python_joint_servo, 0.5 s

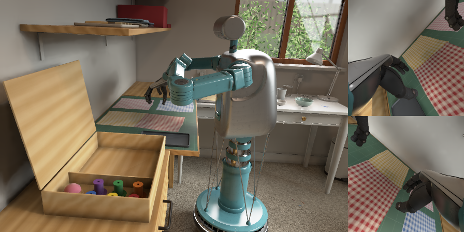R joints 90 32 -77 131 50 -108 94, 454 -102 152, 0 0 -100, 99 -12 0, 43, tips 15 18 124, 21 76 125, 4 76 125. L joints 88 36 -74 126 50 -95 75, 480 96 153, 0 0 -100, -99 13 0, 59, tips 15 -10 125, 24 -83 125, 6 -84 126. Torso joints 238. Base. Camera 315 1421 532, 5 -94 -32, -100 -7 4
right.servo_j([1.575, 0.564, -1.339, 2.279, 0.876, -1.883, 1.644])
right.gripper.move(0.043)
right.move_thumb(0.015, 0.018, 0.124)
right.move_index(0.021, 0.076, 0.125)
right.move_middle(0.004, 0.076, 0.125)
left.servo_j([1.539, 0.627, -1.288, 2.207, 0.873, -1.661, 1.316])
left.gripper.move(0.059)
left.move_thumb(0.015, -0.010, 0.125)
left.move_index(0.024, -0.083, 0.125)
left.move_middle(0.006, -0.084, 0.126)
torso.move(0.238)
base.move(0.000, 0.000, 0.000)

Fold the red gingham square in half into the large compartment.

right.servo_j([1.582, 0.588, -1.425, 2.286, 0.840, -1.820, 1.679])
right.gripper.move(0.035)
right.move_thumb(0.015, 0.021, 0.124)
right.move_index(0.021, 0.074, 0.125)
right.move_middle(0.004, 0.074, 0.125)
left.servo_j([1.501, 0.624, -1.321, 2.204, 0.817, -1.637, 1.327])
left.gripper.move(0.045)
left.move_thumb(0.015, -0.015, 0.125)
left.move_index(0.024, -0.080, 0.126)
left.move_middle(0.006, -0.080, 0.125)
